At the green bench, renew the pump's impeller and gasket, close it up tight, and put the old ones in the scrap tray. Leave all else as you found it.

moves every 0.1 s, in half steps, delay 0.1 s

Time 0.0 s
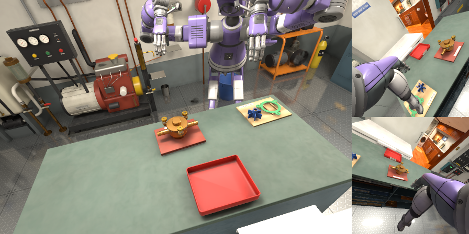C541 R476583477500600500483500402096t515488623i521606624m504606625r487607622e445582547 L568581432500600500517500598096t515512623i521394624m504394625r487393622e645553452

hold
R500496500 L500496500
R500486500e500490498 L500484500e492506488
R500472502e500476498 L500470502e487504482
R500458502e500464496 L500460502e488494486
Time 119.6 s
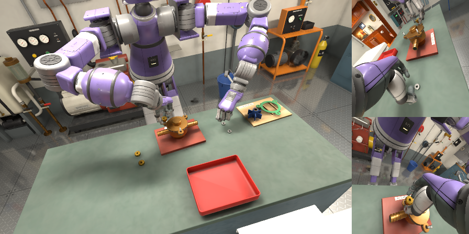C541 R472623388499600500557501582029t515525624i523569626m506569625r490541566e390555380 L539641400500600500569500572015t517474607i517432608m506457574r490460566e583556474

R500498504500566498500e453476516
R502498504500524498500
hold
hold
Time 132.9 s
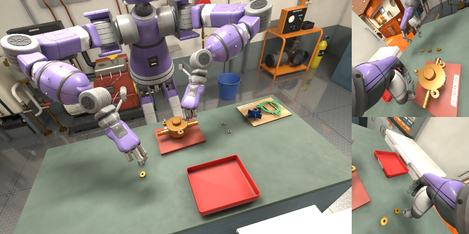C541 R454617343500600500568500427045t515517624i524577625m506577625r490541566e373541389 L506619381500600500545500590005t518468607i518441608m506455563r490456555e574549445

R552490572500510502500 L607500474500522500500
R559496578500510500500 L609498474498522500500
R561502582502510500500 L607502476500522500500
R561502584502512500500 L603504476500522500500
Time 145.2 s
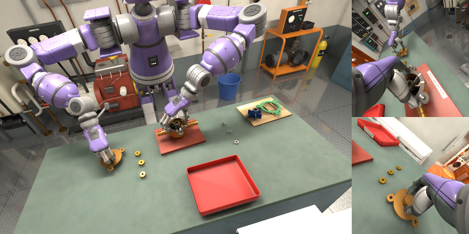C541 R415641359500600501544500410030t514525624i524569625m506571625r490543556e346557414 L485628387500600500595500532085t516502624i521402626m504402625r488404621e564551431

L500468500
L500464500
L500464500
Ri498490497m501490497 L500466498500498500500e502478504
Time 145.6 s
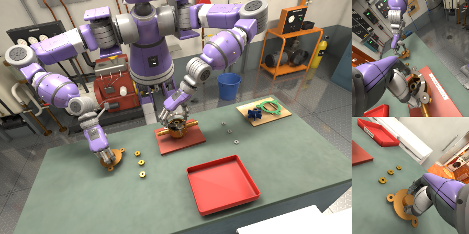C541 R415641359500600501544500410030t514525624i524569625m506571625r490543556e346557414 L485621387500600500595500532085t515502624i521402626m504402625r488404621e565548432

L504472492500494500500e502478504
L508478486500486500500e502484504
L513484476500478500500e498482502
L517494467500470500500
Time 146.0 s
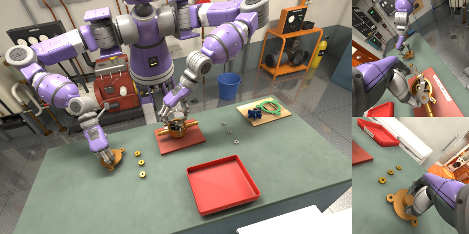C541 R415641359500600501544501410030t514525624i524569625m507571625r490543556e346557414 L486616384500600500591500541085t515502624i521402626m504402625r488404621e566544433

L519498461500464500500
L521502461500462500500
L521498459500462500500t501490501i499499500
L521498457500462500500
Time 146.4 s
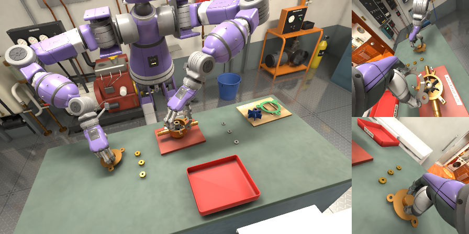C541 R415641359500600501544500410030t514525624i524569625m507571625r490543556e346557414 L491615375500600500577500564085t515502624i521401626m504402625r488404621e565541433

L521500459498462500500
L521500459498462500500e492498490
L519500463500464500500t500492501i500502501m501506501e492500490
L511500476500476500500e494502492
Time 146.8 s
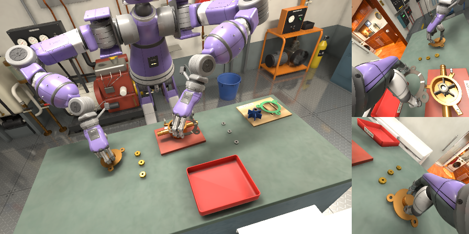C541 R415641359500600501544501410030t514525624i524569625m507571625r490543556e346557414 L494616368500600500559500581085t516501624i520400626m504401625r488404621e564541431

L504496490r500502500
hold
Rt503520495
hold
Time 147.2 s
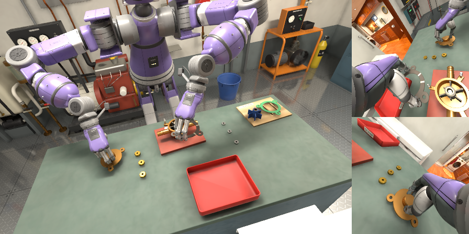C541 R415641359500600501544500410030t514524624i524569625m507571625r490543556e346557414 L495615365500600500553500585085t516501625i521401626m504401625r488404621e563541430

hold
L507500484500484500500
L517500467500468500500
L521500457500462500500
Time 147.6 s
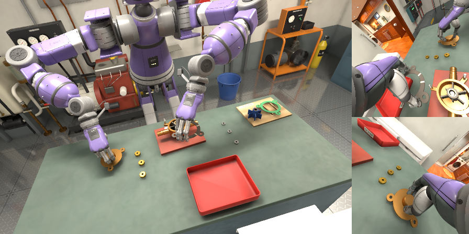C541 R415641359500600501544500410030t515524624i524569625m507570625r490543556e346557415 L497615362500600500543500590085t516501625i521401626m504402625r488404621e562542429

L521500459500462498500
L521500459500462498500
L521500459498462500500e479500481
L519500459498462500500e477500479
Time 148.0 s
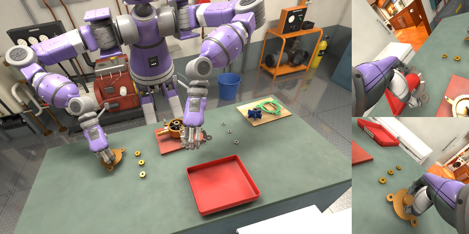C541 R415641359500600501544500410030t515524624i524569625m507570625r490543556e346557415 L501616354500600500520500598085t516501625i521401626m504402625r488404621e560543427

L521498459500462500500
L521502461500462500500
L521498459498462498500
L521500459500462498500
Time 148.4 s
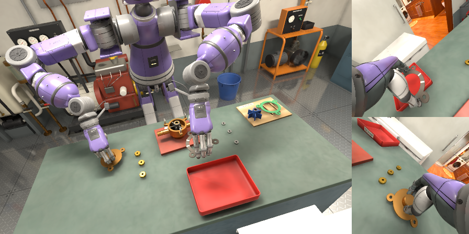C541 R415641359500600501544500410030t515524624i524569625m507570625r490543556e346557414 L505616346499600500492500600085t516501625i521401626m504402625r488404621e555544422

L519498459500462500500
L519498457500462500500e463500475
L521500459498462498500
L521500459498462498500
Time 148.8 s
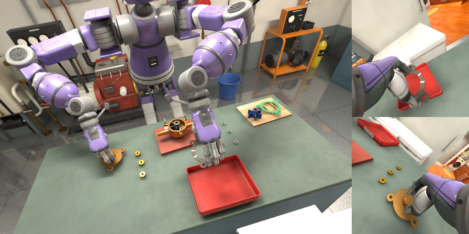C541 R415641359500600501544500410030t515524624i524569625m507570625r490543556e346557414 L510615336500600500461500592085t516501625i521401626m504402625r488404621e546545416

L519500459500462500500
L519500459500464500500
L519504461498464498500
L517520467498468498500t499492500m500505500
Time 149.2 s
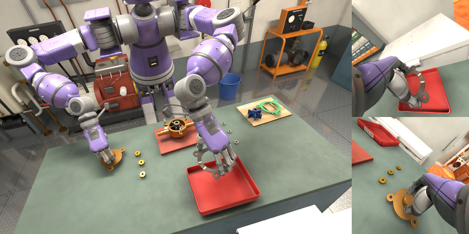C541 R415641359500600501544500410030t515524624i524569625m507570625r490543556e346557414 L513616328500600500440500580085t516501625i521401626m504402625r488404621e539548412

L513538474500476500500
L509564482500484500500
L506586490e464552491
L502594498498498498500e468552495
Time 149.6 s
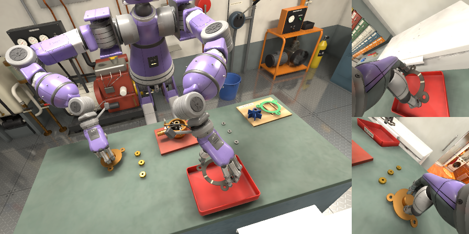C541 R415641359500600501544500410030t515524624i524569625m507570625r490543556e346557414 L516628323500600501428499569085t516501624i521401626m504402625r488404621e527558407

L500592500
L498574500
L498554500
L500532500
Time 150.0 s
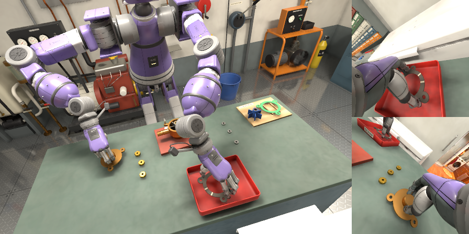C541 R415641359500600501544500410030t515524624i524569625m507570625r490543556e346557414 L516644323500600500428500569085t515501624i521401626m504402625r488404621e522567407

L500514500
L500506500
hold
hold
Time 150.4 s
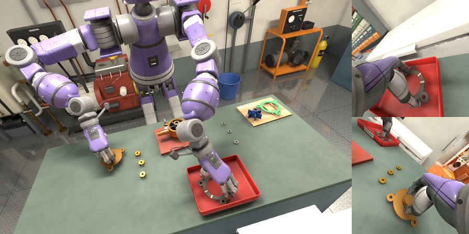C541 R415641359500600501544500410030t515524624i524569625m507570625r490543556e346557414 L516647323500600500428500569085t515501624i521401626m504402625r488404621e519571408

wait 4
Lt499496501i500501500m500502500r500501500
L502500500500498502500t500499500i500501500m500501500r500500501
L502498500t500501500i500499500m500499500r500499500
L500494502500500500500t500501500i500498500m500498500r500498500
L500470500t500502500i500497499m500497500r500497499
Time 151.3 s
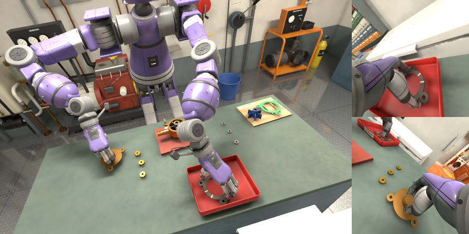C541 R415641359500600501544500410030t515524624i524569625m507570625r490543556e346557414 L516647323500600500427500568088t515503624i521400626m504400625r488404622e520570408

L500448500t500503500m500497500r500497500
L500440500t500510499i500496499m500494500r500492500
L500452502i500494498
L500470500m500497500r500494500
